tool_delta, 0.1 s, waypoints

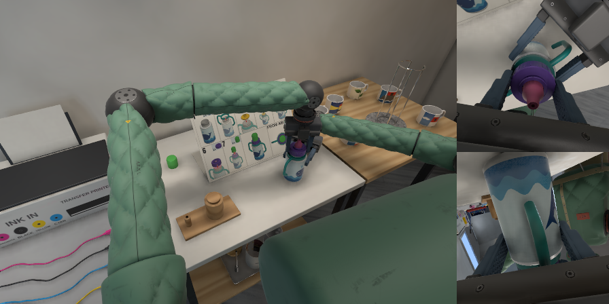R 228 654 685, -53 17 -83, 84 0 -54, 71. L 225 602 681, 0 100 0, 100 0 -7, 58. Base. Camera 744, -2 67 74, 100 3 0

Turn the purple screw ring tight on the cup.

R499499500500500500495 L500500500500500546492 B500501500
